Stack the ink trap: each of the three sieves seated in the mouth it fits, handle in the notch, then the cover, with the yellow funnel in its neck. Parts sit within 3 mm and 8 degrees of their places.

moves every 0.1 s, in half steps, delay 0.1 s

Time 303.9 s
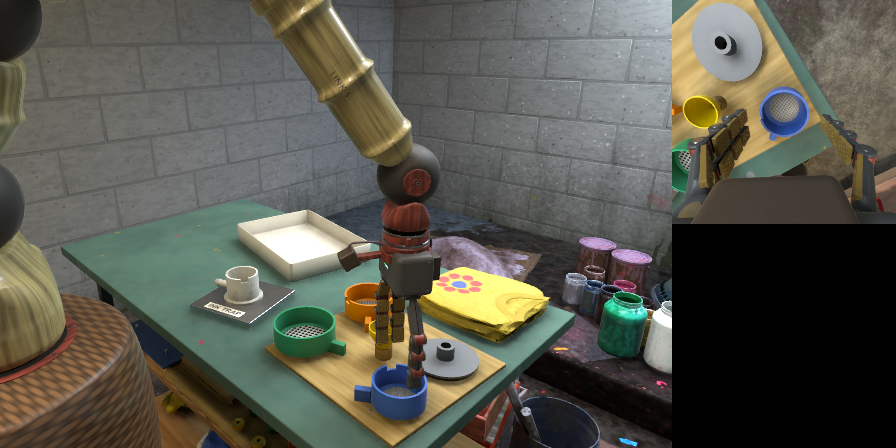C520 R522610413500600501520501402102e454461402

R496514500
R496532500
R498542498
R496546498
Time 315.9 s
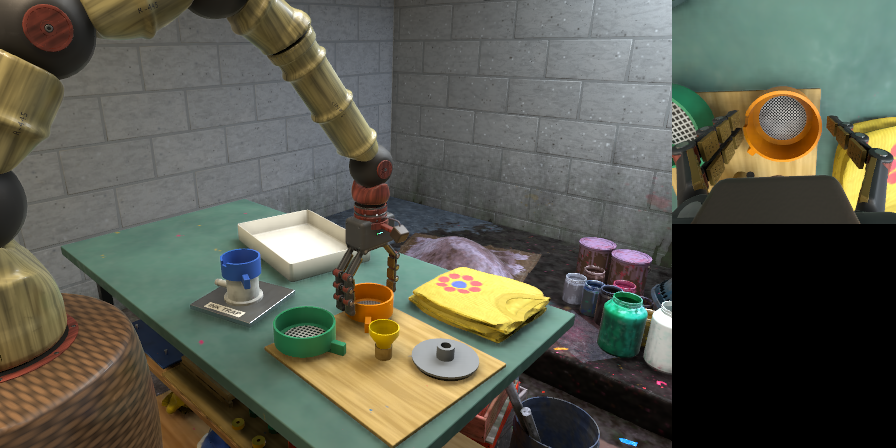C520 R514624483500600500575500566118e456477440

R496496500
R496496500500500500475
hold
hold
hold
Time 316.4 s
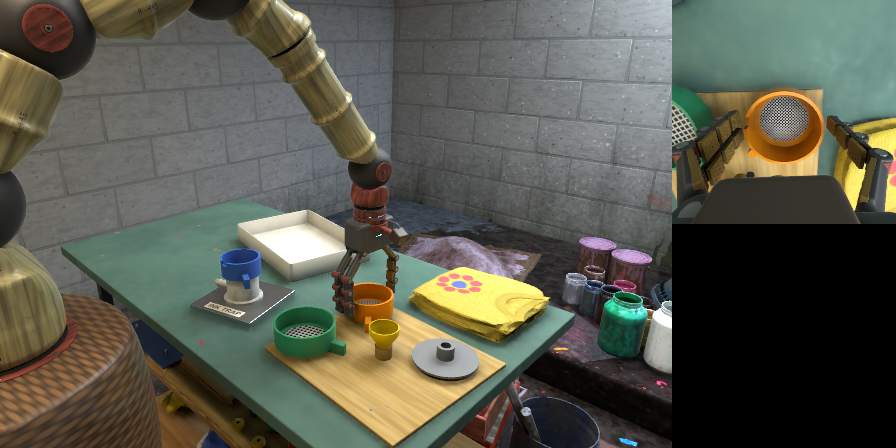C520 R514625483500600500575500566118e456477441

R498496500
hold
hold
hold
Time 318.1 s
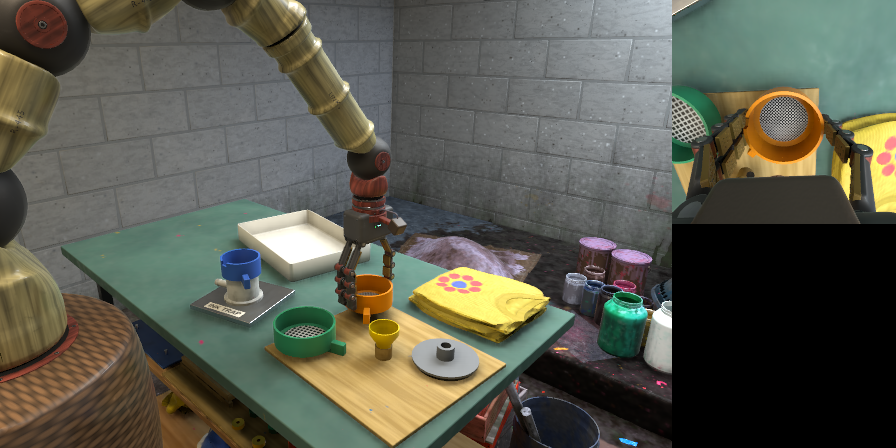C520 R513618484500600501577499564098e454474439

R436420514500522500500
R419430518498522500500
R411440519498522502500
R407452521500522502500
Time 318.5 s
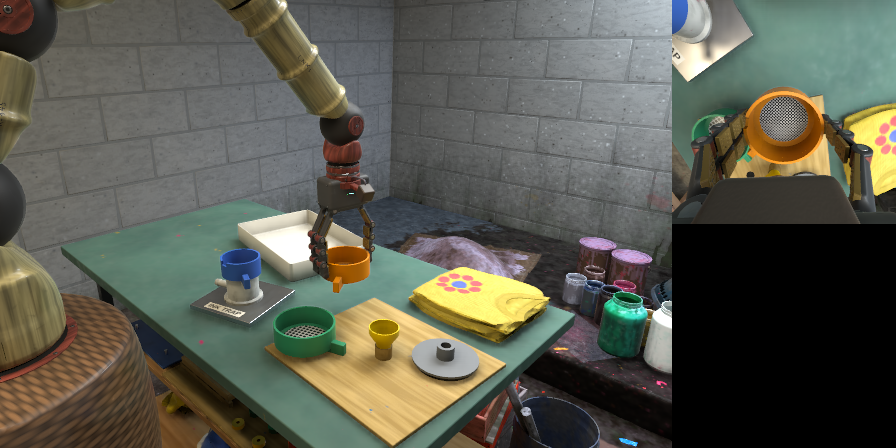C520 R499603487501600500586499552098e442463436

R405458523500524502500
R402462524500524502500
R400464524500524502500
R398468524500522502500
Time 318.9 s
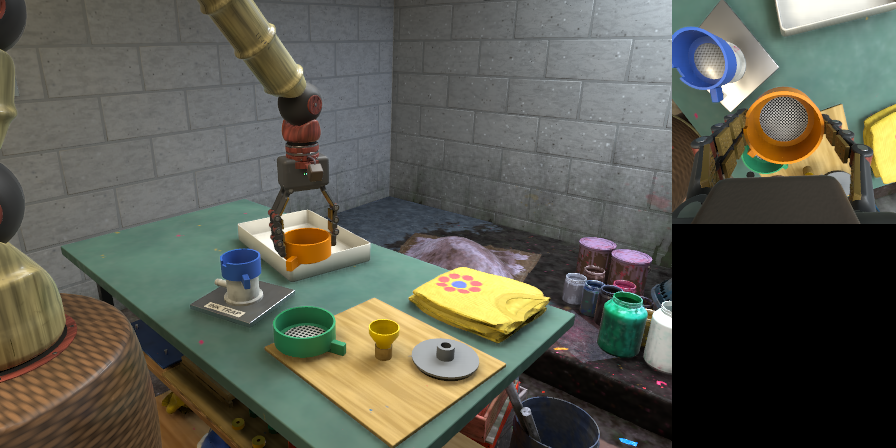C520 R480595492501600500593499536098e429455435

R399470522502522502500
R398476524502522502500
R401484522500524502500
R409504521500524502500
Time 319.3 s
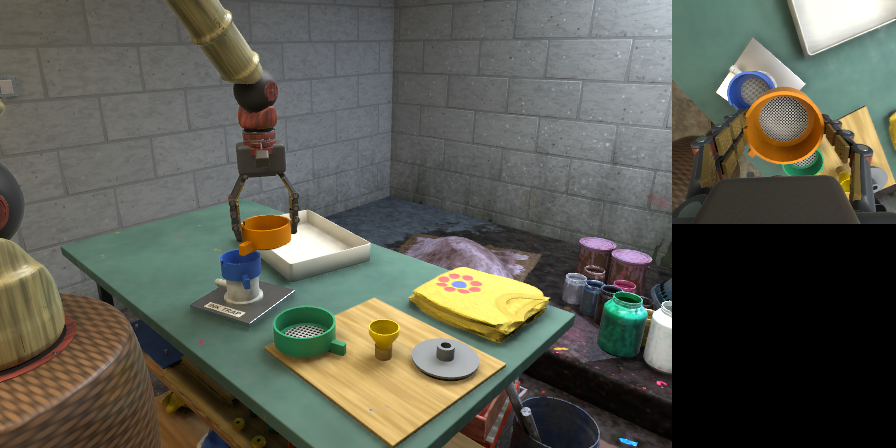C520 R459590497501600500598499520098e417449432

R425520517500522502500
R455528509502520502500
R482526502502516502500
R496516498
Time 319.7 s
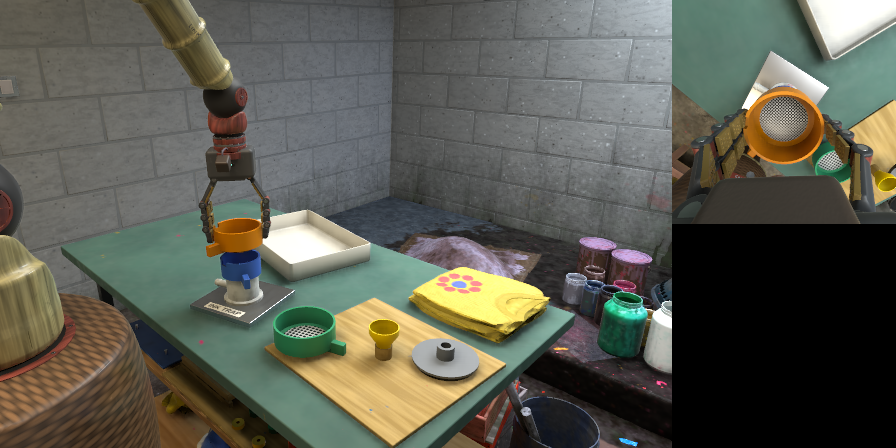C520 R446594500501600500600499505098e411449434

hold
hold
hold
hold
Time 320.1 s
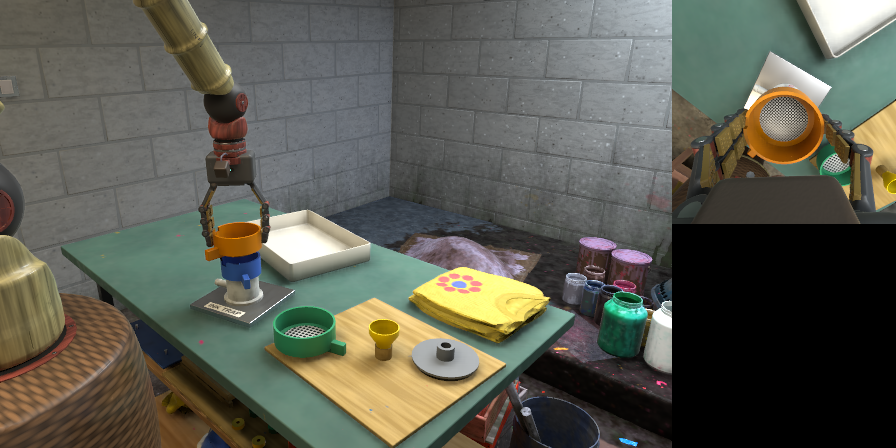C520 R446596500500600500600500503098e412450435

hold
R502496496
R505496495
hold
hold
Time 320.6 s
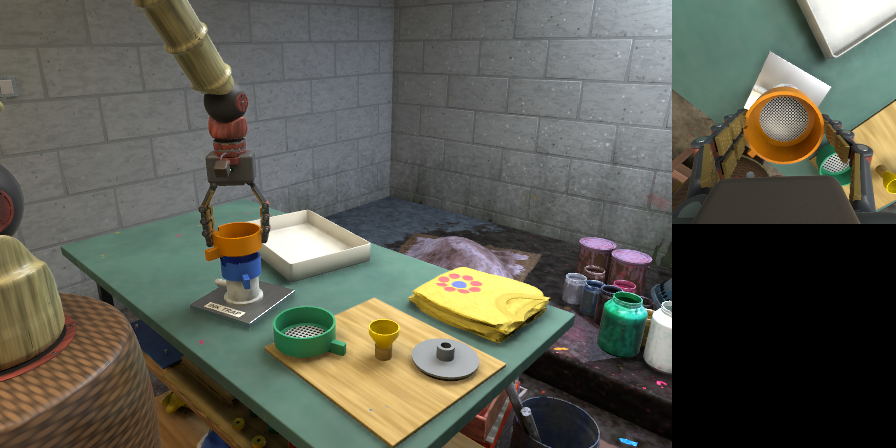C520 R446596500500600500600500503098e412450435

hold
R500504500
R502510500500502502500
R502516498
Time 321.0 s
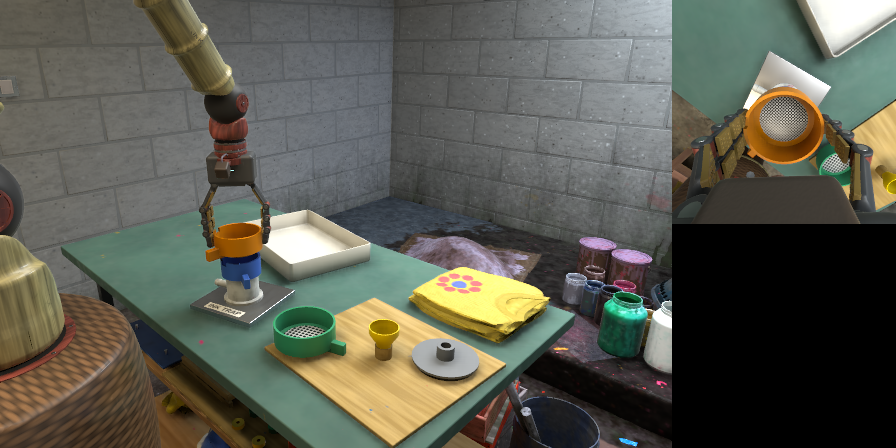C520 R446597500500600500600500503098e412450436

R502516498502500500500
R500514496
R500512496
R500506498
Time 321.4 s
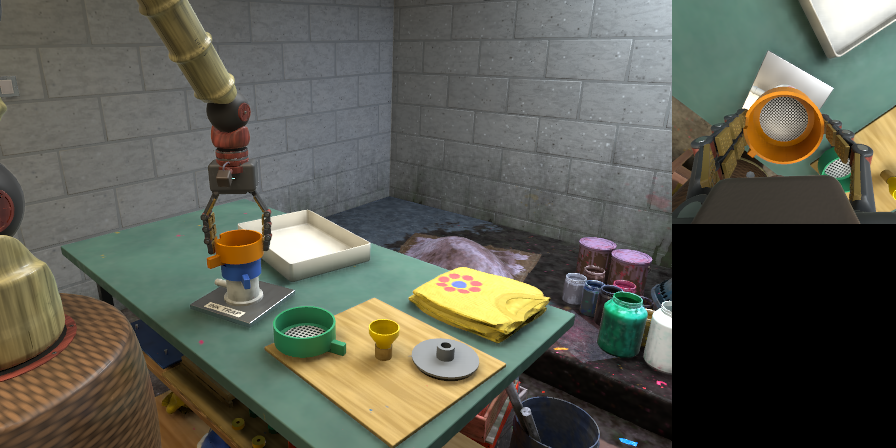C520 R446600500500600501600500502098e414452438

hold
R502500498
hold
hold
R500500496500500500518
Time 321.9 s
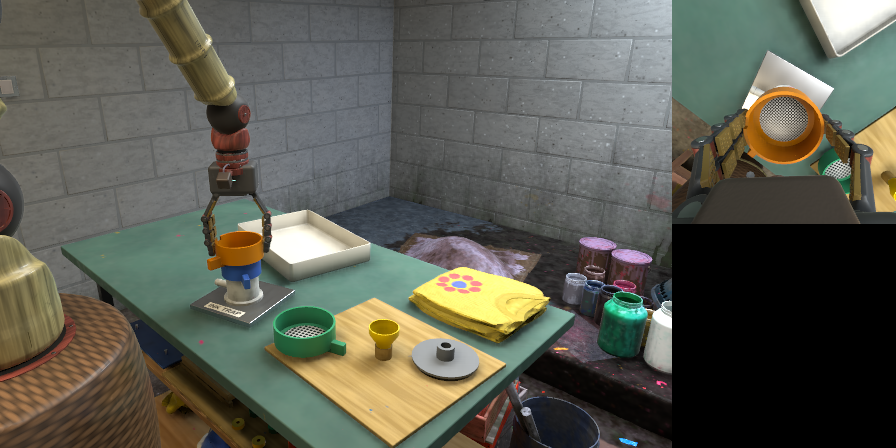C520 R446601500500600501600500503098e414452438

hold
hold
hold
hold
R500496498
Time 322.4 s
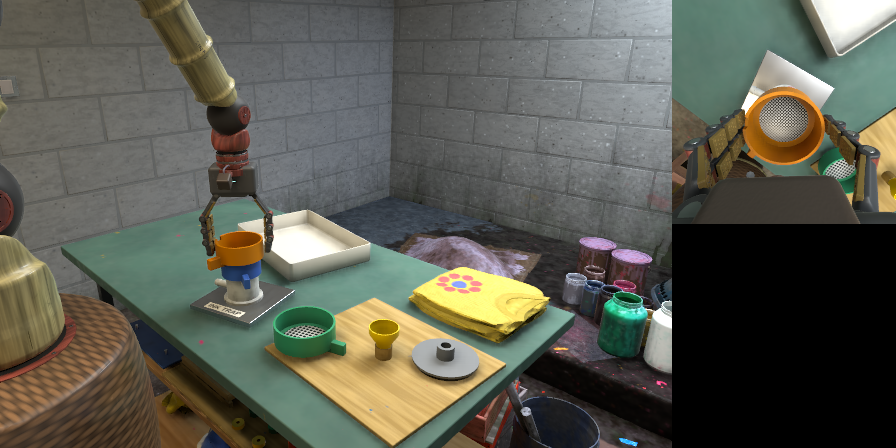C520 R446602500500600500600500503109e414453439

R500494498
R500484498
R500468496
R503444494
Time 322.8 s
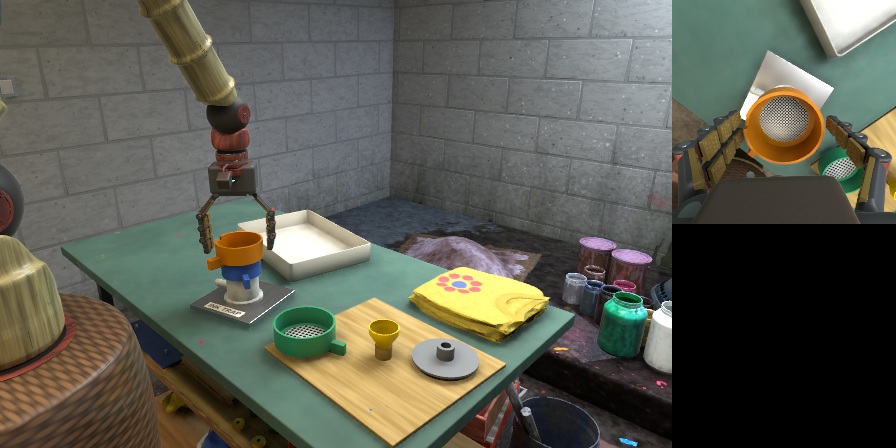C520 R446601500500600500600500503116e414452438

R508428487500500500516
R526434465
R547454441
R564486425
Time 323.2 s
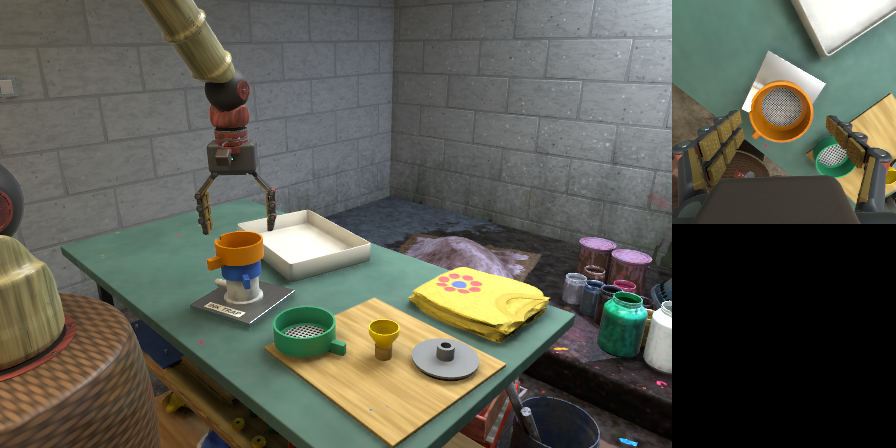C520 R448589497500600501600500503116e411447430

R566512421
R566532421
R564540423
R562546423
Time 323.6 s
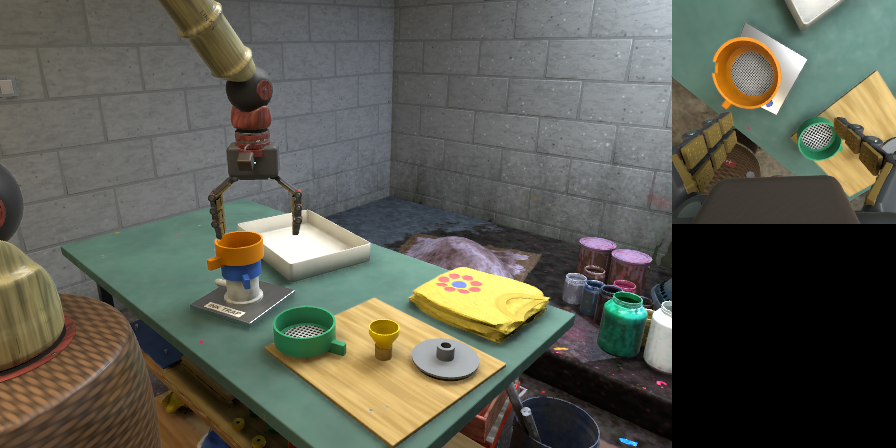C520 R462590482499600501600501503132e415446424

R560548425
R559552427
R557556428
R550558438
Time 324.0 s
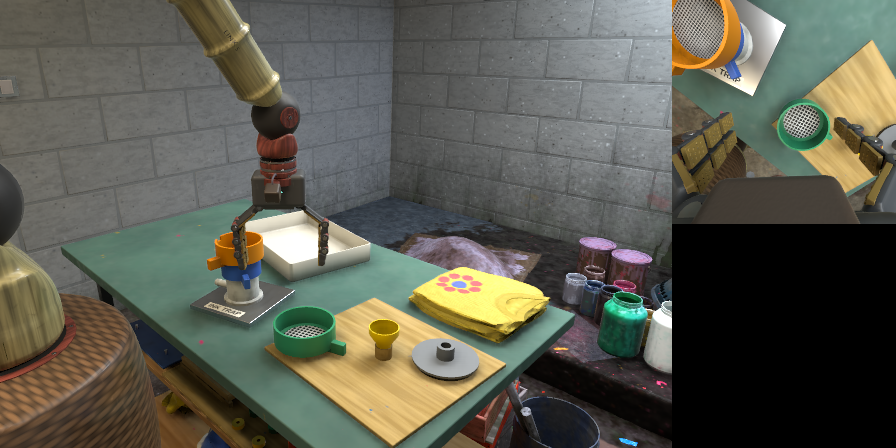C520 R474600467499600501600501503132e424449422

R540554451
R524544469
R510532485498500498500
R502516496
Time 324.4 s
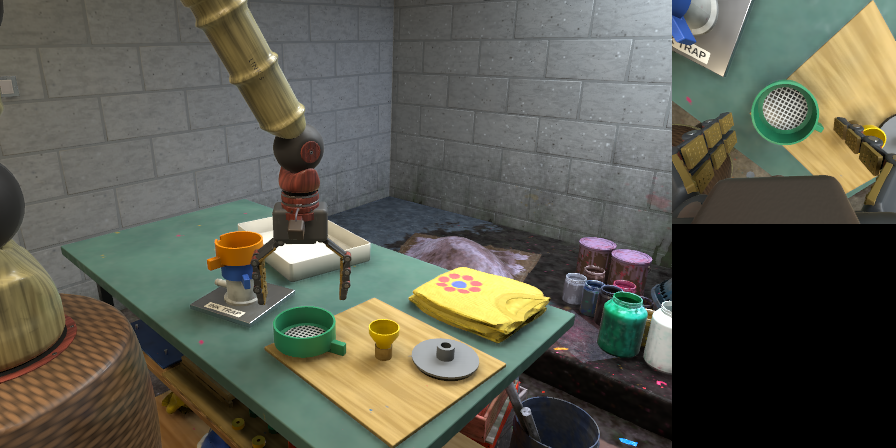C520 R483611457499600501600501503132e434455422

hold
hold
hold
hold
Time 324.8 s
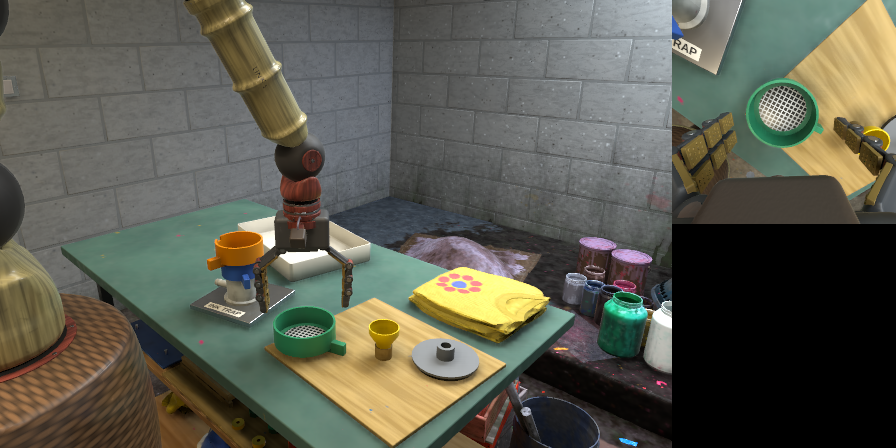C520 R483613456500600500600500503132e435456423

hold
R496498500
hold
R496496500
R498496500
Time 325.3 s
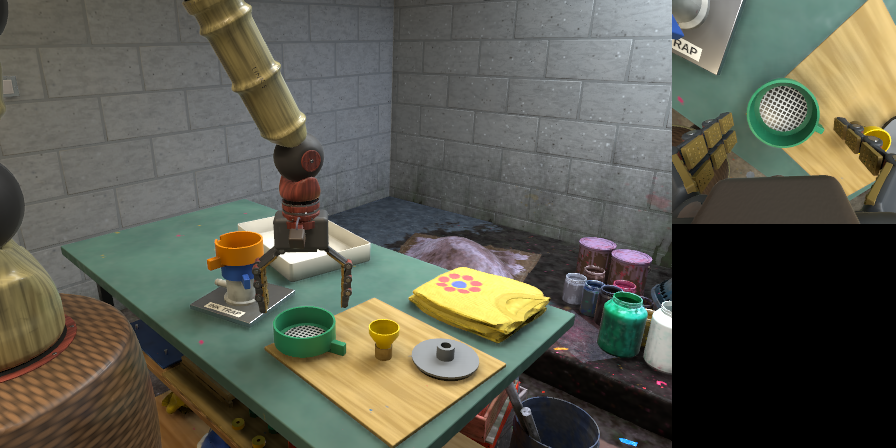C520 R483613456500600500600500503132e435456423

hold
R498500500
R498510500
R498524500
R498542500
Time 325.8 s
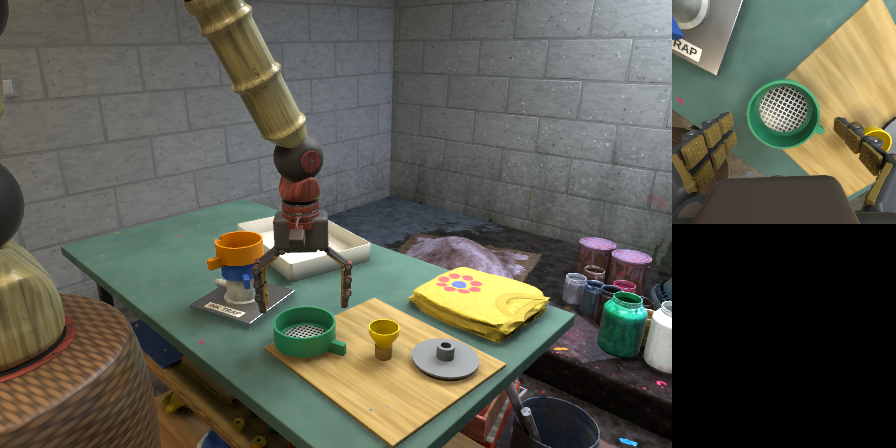C520 R483614457500600500600500503132e436457424

R496554500
R496548498
R498530498
R498510498
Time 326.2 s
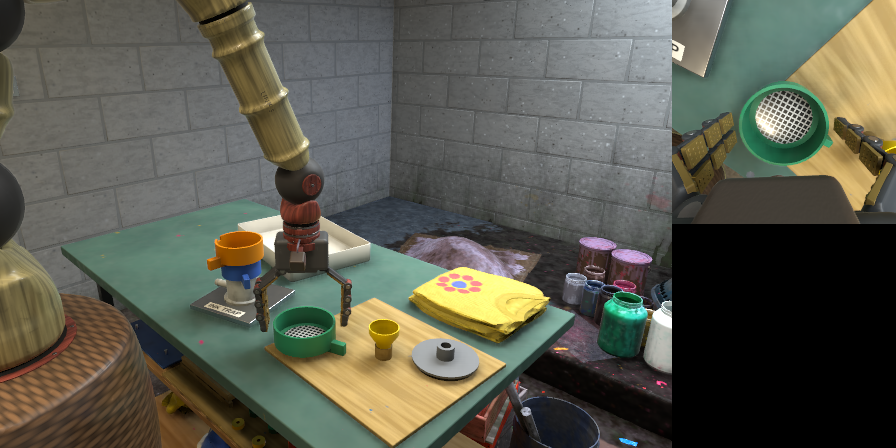C520 R483624457500600500600500503132e441463428

hold
hold
R498498500500500500475
hold
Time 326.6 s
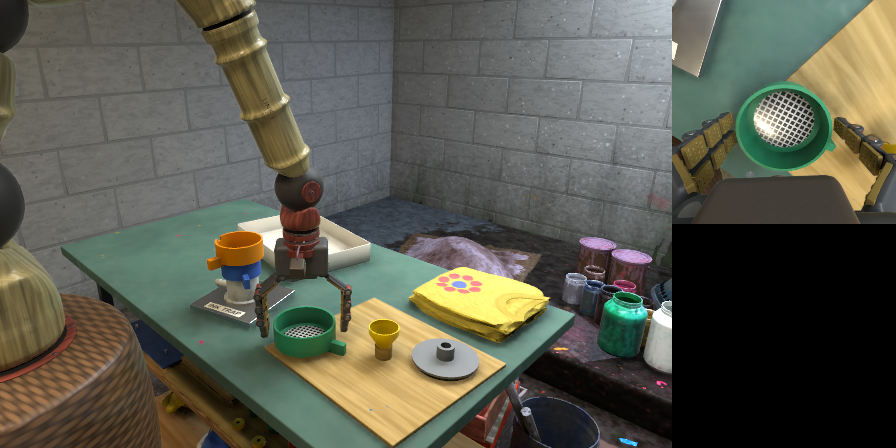C520 R482626456500600500600500503132e442464428

hold
hold
hold
hold
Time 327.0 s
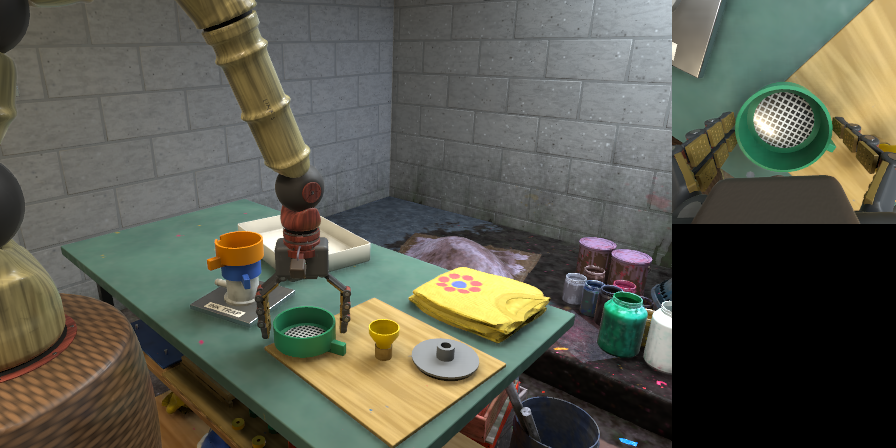C520 R483626457500600500600500503125e442464428

hold
hold
hold
hold
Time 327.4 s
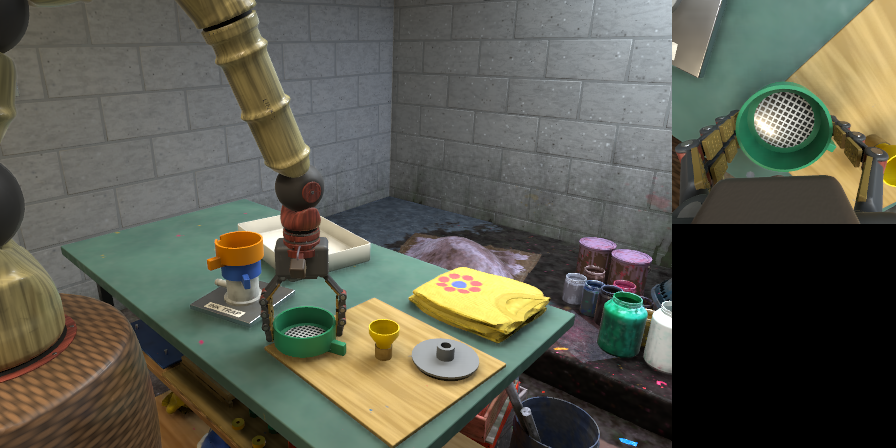C520 R483626457500600500600500503113e442464428

hold
hold
R498486500
R498472500500502500500
R498462500500510500500
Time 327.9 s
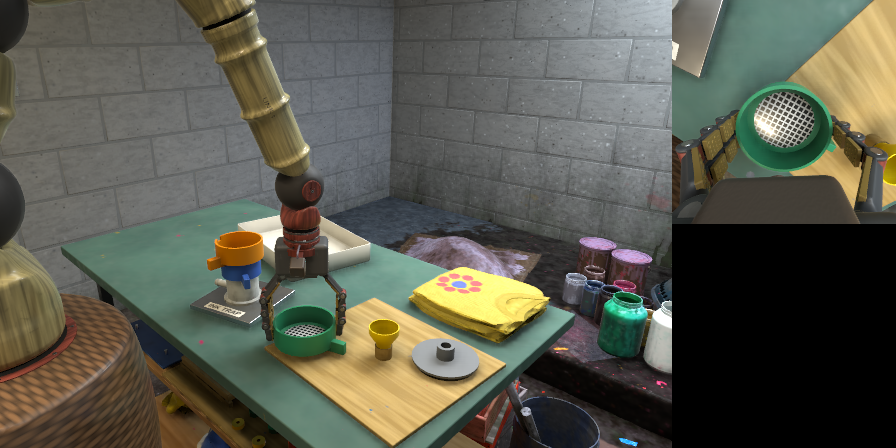C520 R483625457500600500600500502113e442464428

R498458498500520500500
R498458498500530500500
R498458500500538500500
R498458500500540500500
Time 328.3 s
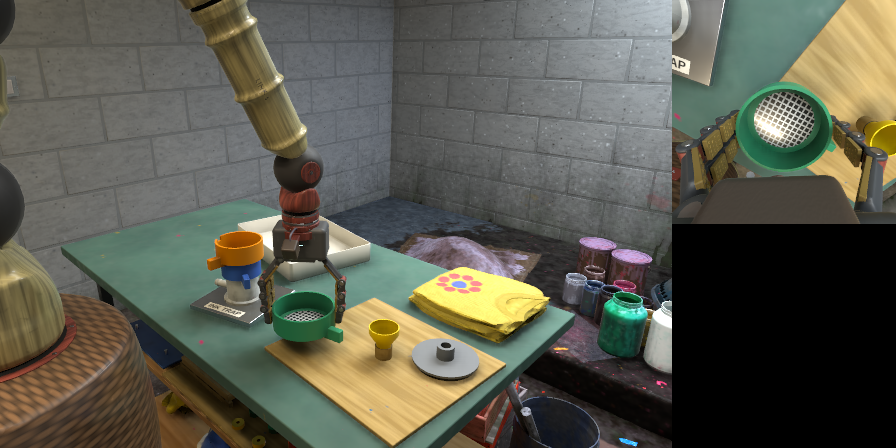C520 R482617456500600500599500486113e438459425

R496458501500538500500
R496458501500538500500
R494458503500540500500
R493458505500540500500
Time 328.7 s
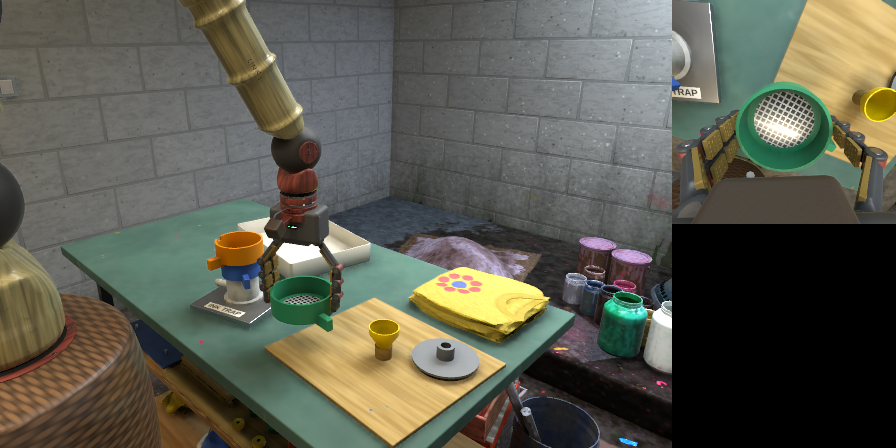C520 R482609457500600500591500459113e433454422

R493460507500538500500
R491462507500538502500
R489460509500538502500
R487462510500540500500
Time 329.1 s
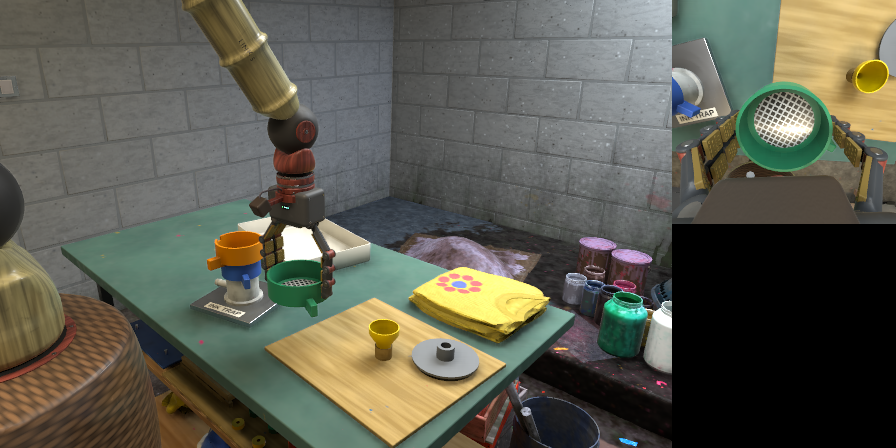C520 R481601459500600500576500434113e428450420

R486462512500538500500
R484464514500538500500
R484466516500538500500
R482468518500540500500
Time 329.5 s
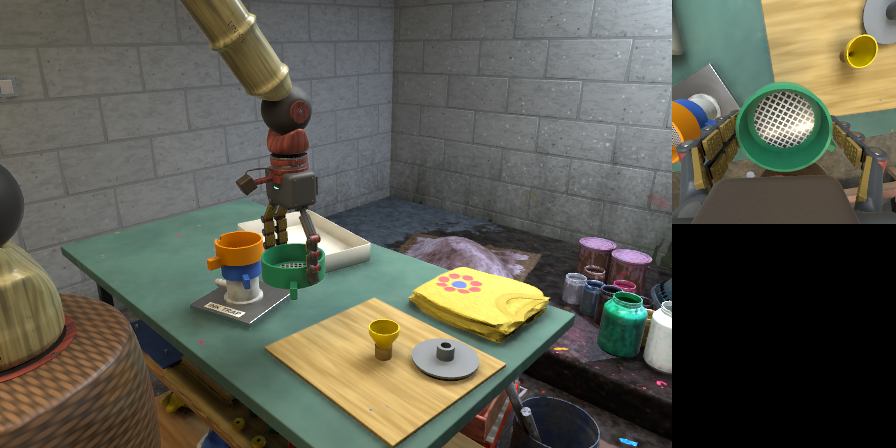C520 R478594462500600500554500416113e423447418

R481470522500540500500
R479474522500538502500
R477478523500538502500
R477480523502538500500
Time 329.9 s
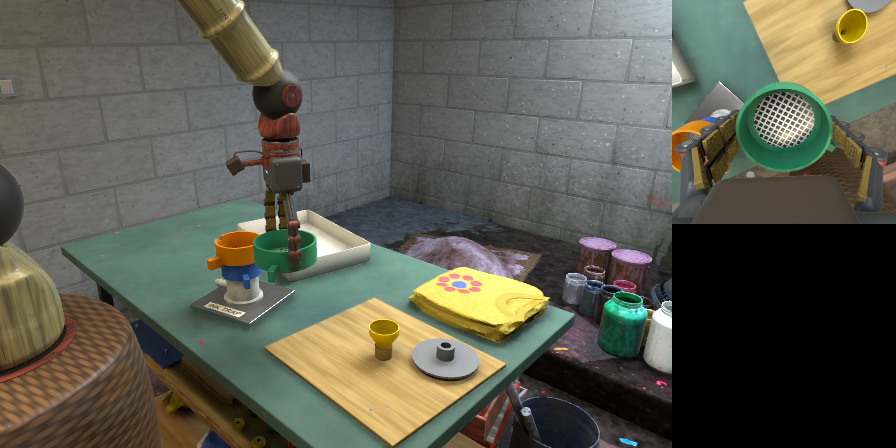C520 R474589466500600500529500404113e419445418

R477480525502540500500
R475482525502540500500
R475486527500538500500
R475490527500538500500
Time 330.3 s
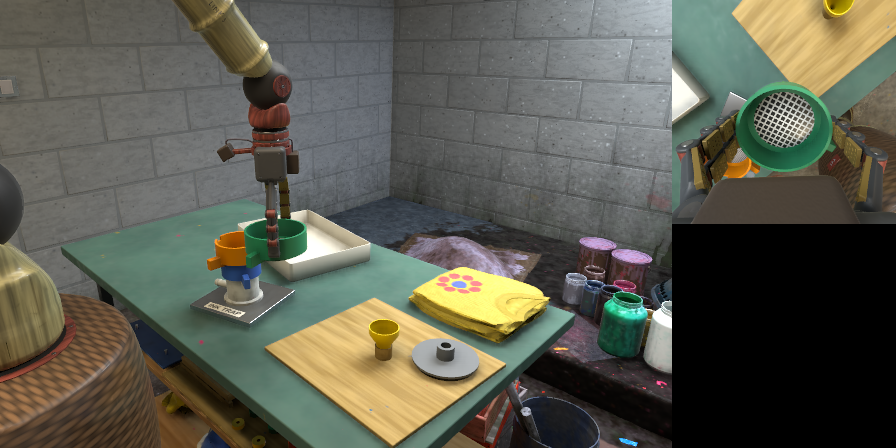C520 R469586472500600500500500400113e416444418

R474492529500538500500
R475492527502540500500
R475494527502540500500
R475494527502538502500
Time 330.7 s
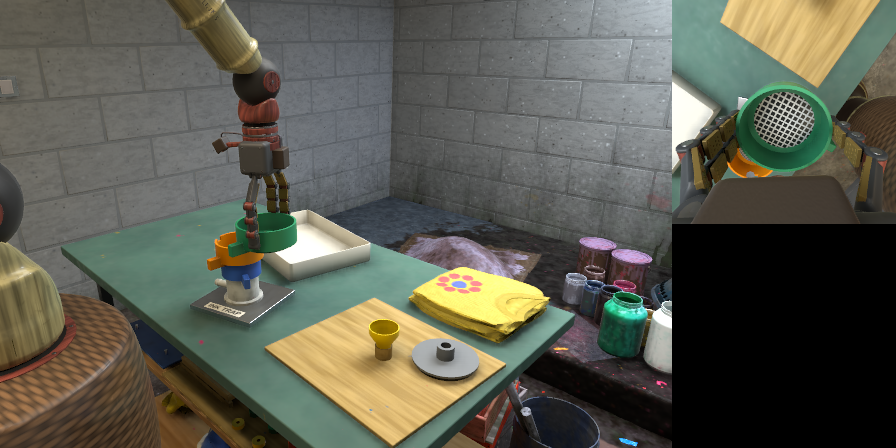C520 R464585478501600500472500404113e414444420

R475494527500538502500
R475496527500538500500
R475496527502538500500
R475496527502538500500
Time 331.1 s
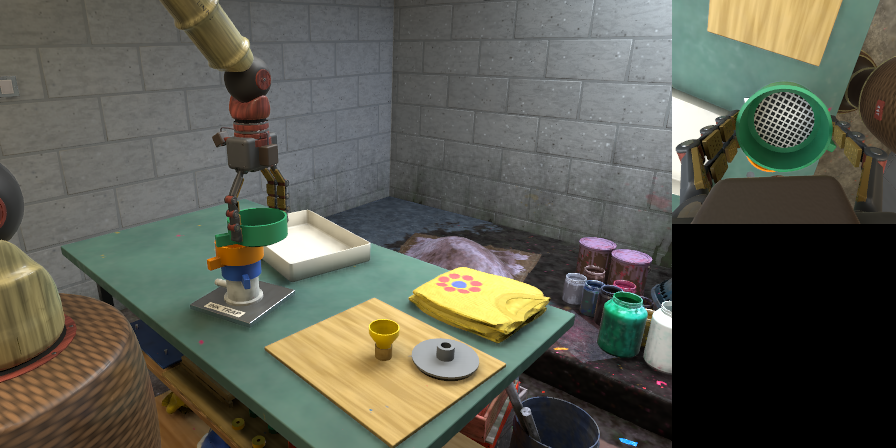C520 R459585484500600500446500416113e412444422

R475496527502540500500
R475498527502540500500
R477498527502538502500
R477498527500538502500
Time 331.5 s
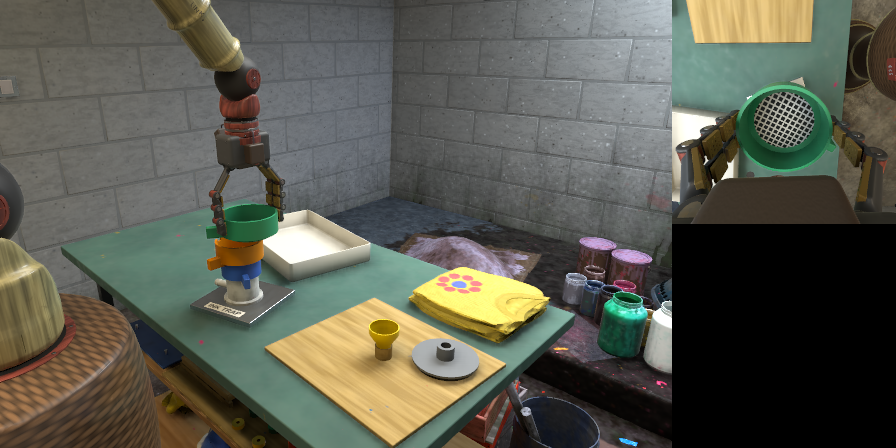C520 R454585490500600500425501434113e411444424

R477500527500538500500
R475502527500538500500
R475502525502538500500
R479506520502534500500
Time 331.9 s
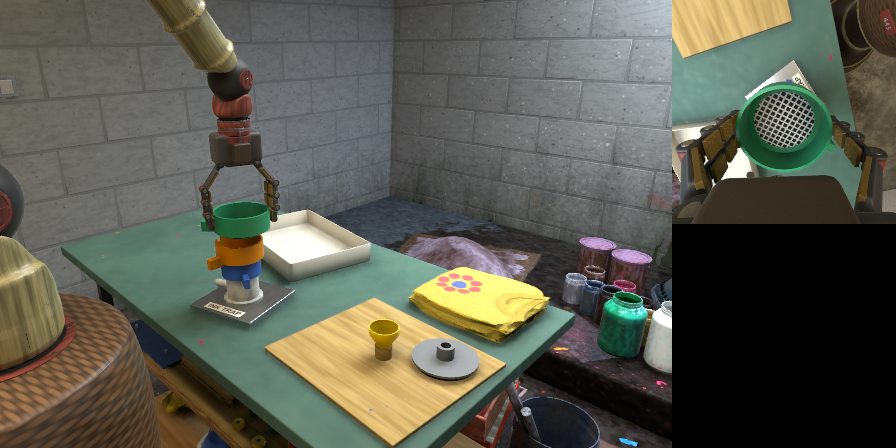C520 R449585497500600500409500457113e410445428

R486510514502528500500
R493506507
R498500502
R500496496500502500500
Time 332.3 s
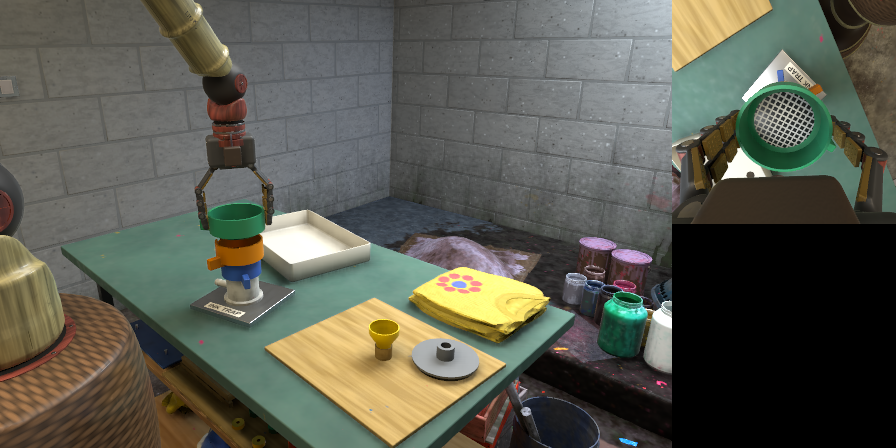C520 R446587500500600500404500472113e410447431

hold
hold
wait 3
R502496496
hold
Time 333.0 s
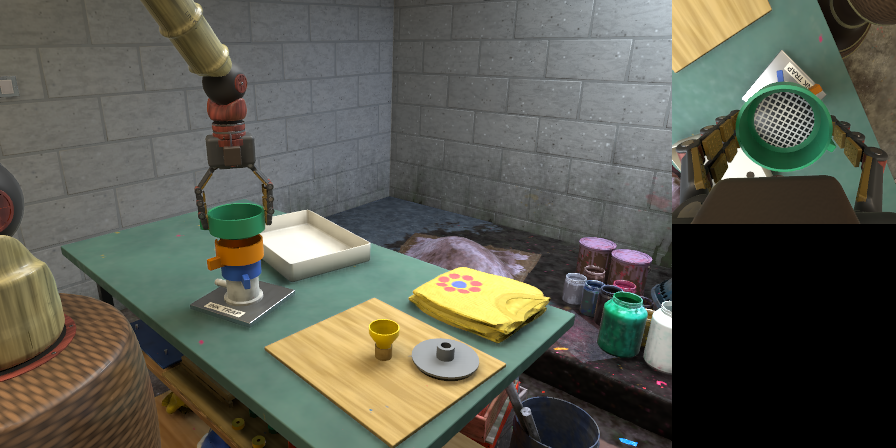C520 R446587500500600500404500473113e410447431

hold
hold
R503504494
R503512494
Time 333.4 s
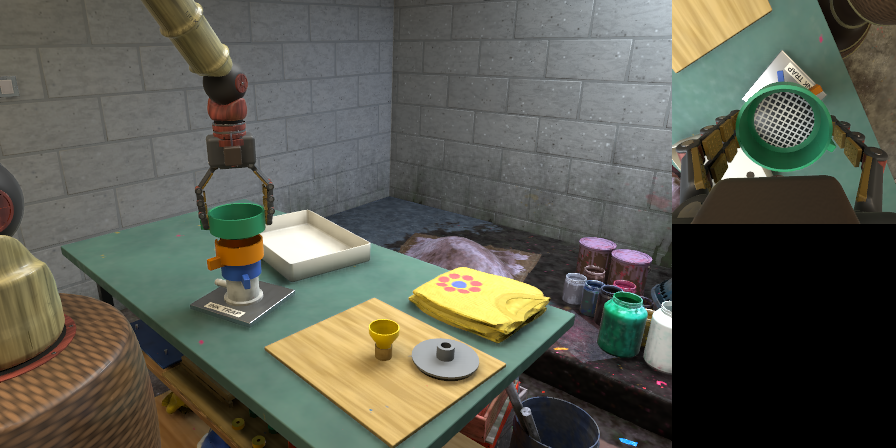C520 R446587500500600500404500473113e410447431

R503518494
R500518496
R500516498
R500512498
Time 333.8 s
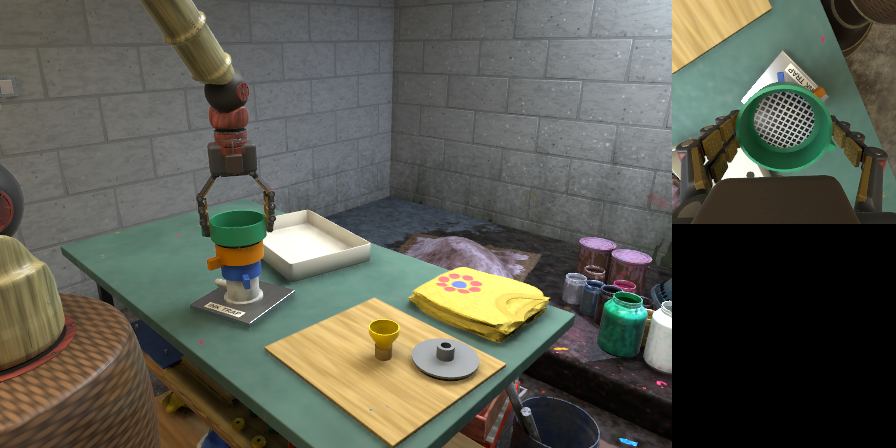C520 R447591499500600500404500473113e411448433

R500506498
R500502496
hold
hold
R500500496500498500517
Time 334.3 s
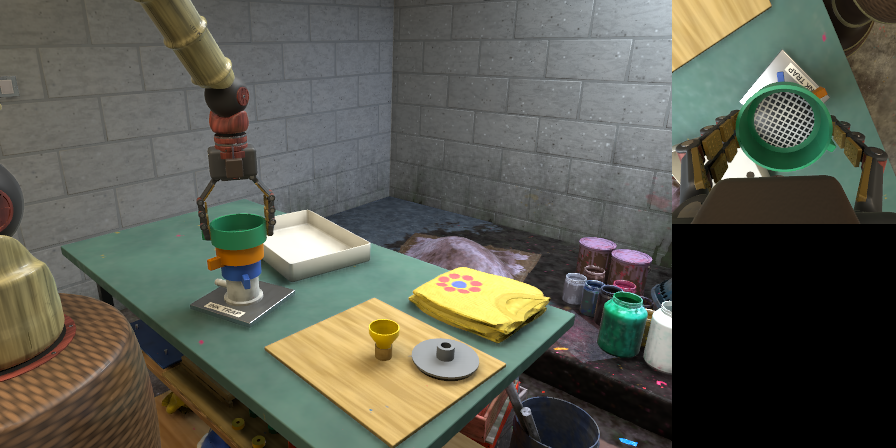C520 R447593499500600500404500473113e412449434

hold
hold
hold
hold
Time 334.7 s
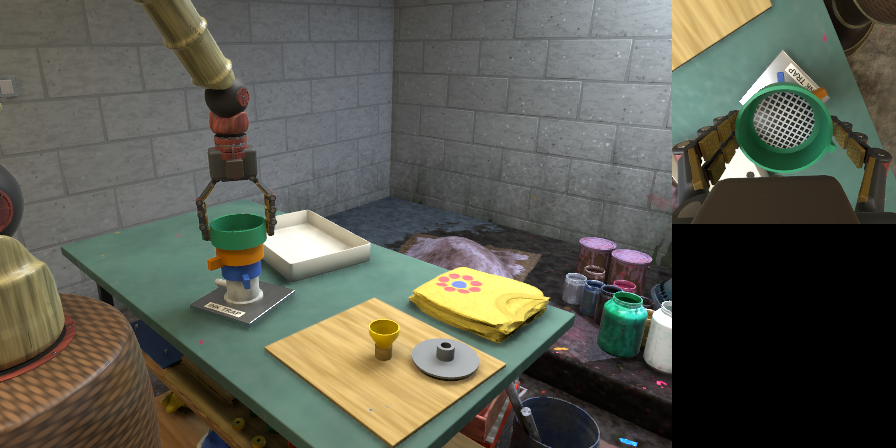C520 R447593499500600500404500473119e412449434

hold
hold
hold
R502488498
R502474498
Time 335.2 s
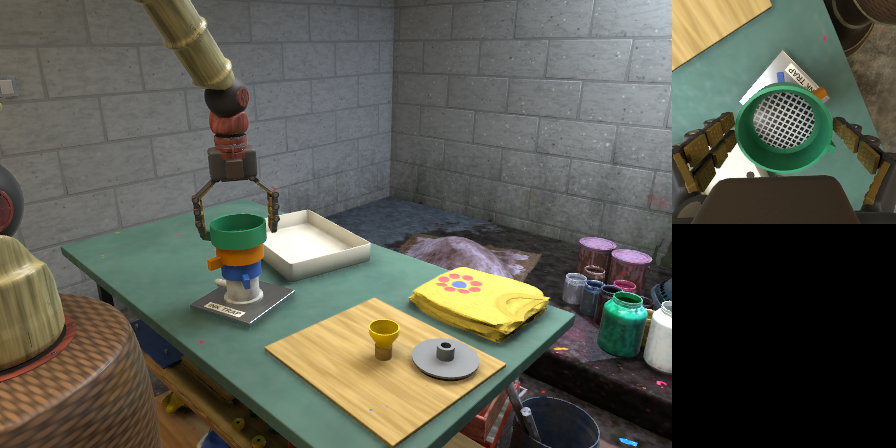C520 R447593499500600500404500473130e412449434

R500450498
R499426496
R509410489500502500460
R529408479500502500460
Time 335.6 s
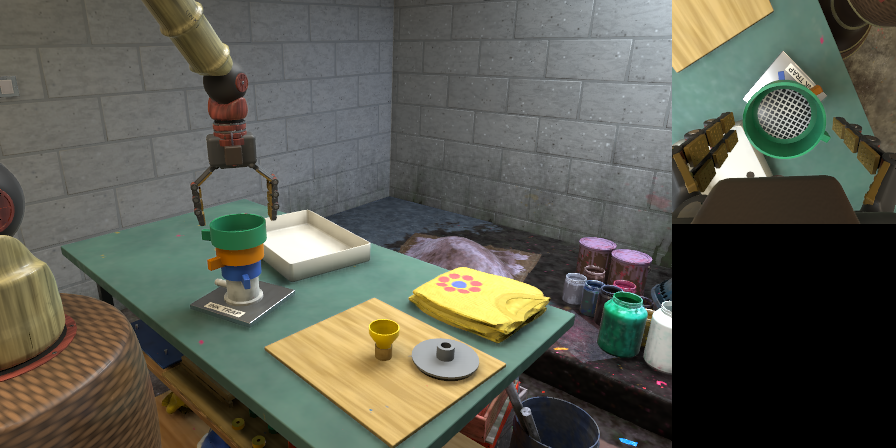C520 R447585499500600500404500473130e409446429

R553432466500500502460
R578472453500500502500
R594506443
R598524441
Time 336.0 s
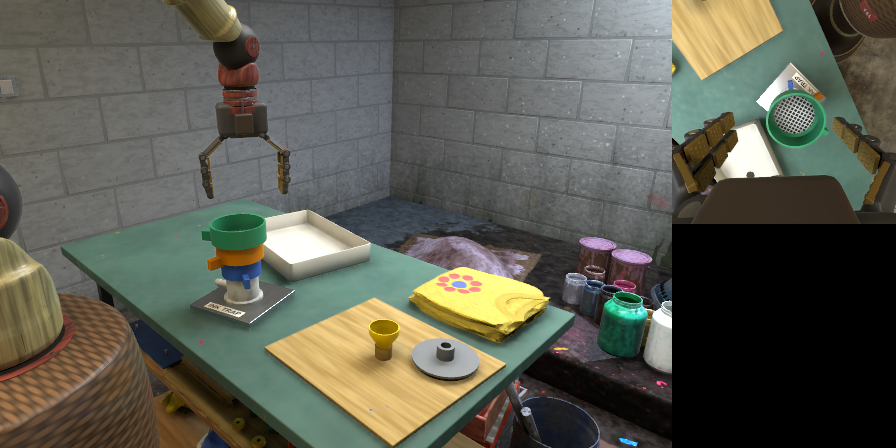C520 R456571493499600501404500473130e409442421

R594530441
R592534441
R592534441498502498500
R592536443498502498460
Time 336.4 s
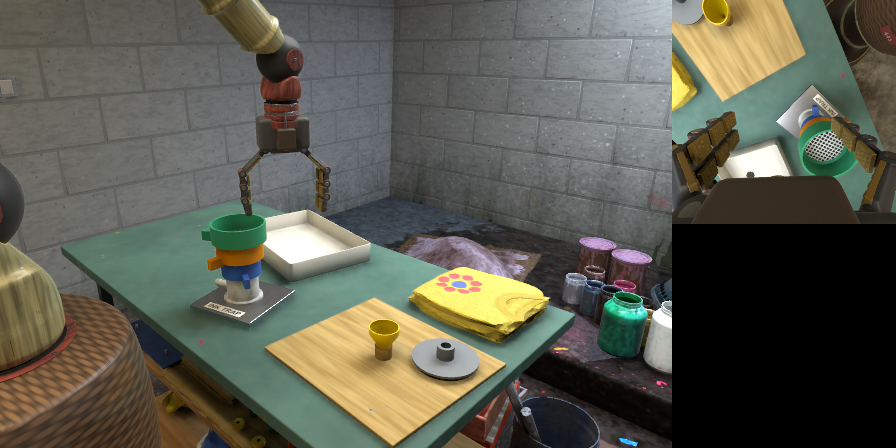C520 R476577482499600501404499473124e418444421

R592536443499502496460
R592538443500500496460
R592536443500500498460
R592536443498502498460
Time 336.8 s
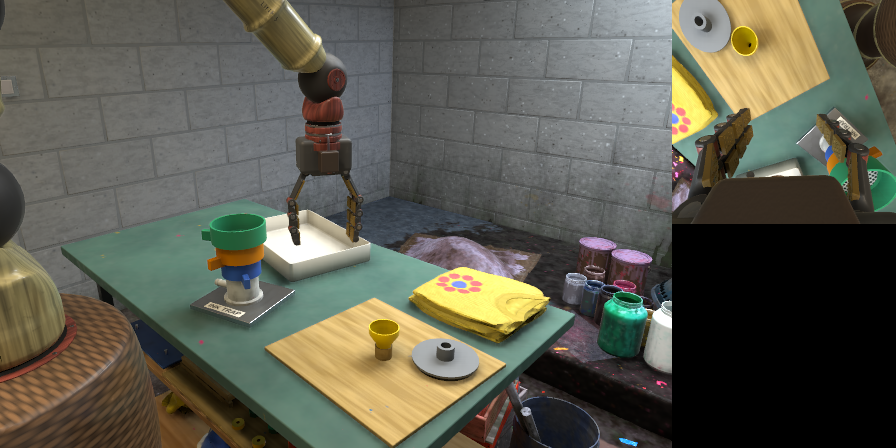C520 R495585470499600501403499475089e429449421

R590538442
R590538442
R589538444
R589536444
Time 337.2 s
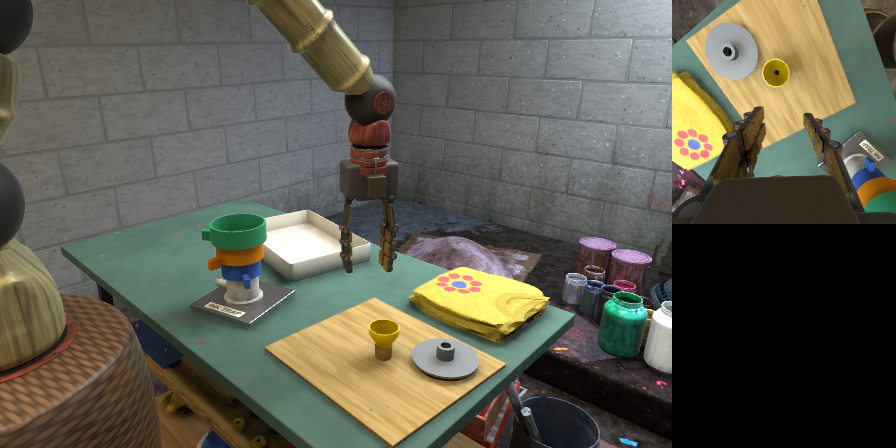C520 R514593459499600500403499475052e443456420

R587540444
R587542446500502498500
R581548449
R572552456
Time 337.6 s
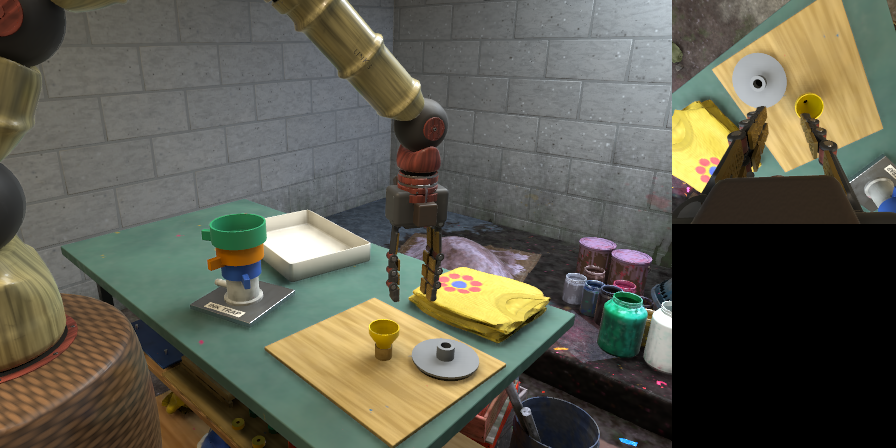C520 R532601447499600501403499476049e457465417

R552550468
R528540481
R511524491
R500510496
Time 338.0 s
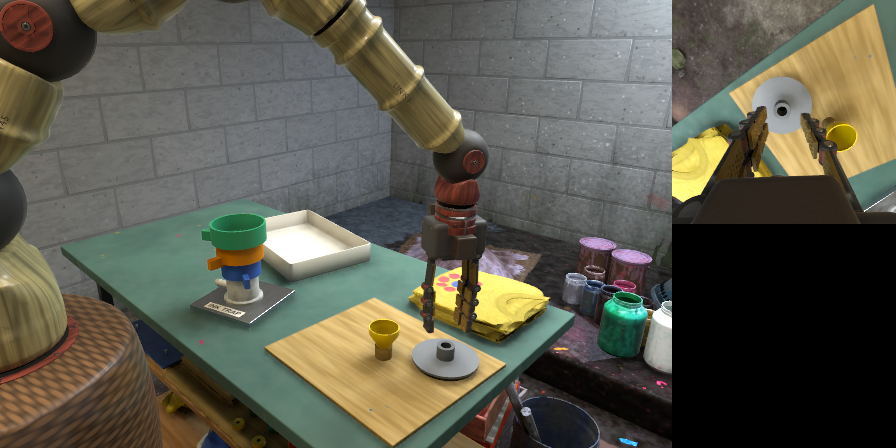C520 R544612440499600501403499476049e467474416

hold
R496498500
hold
hold
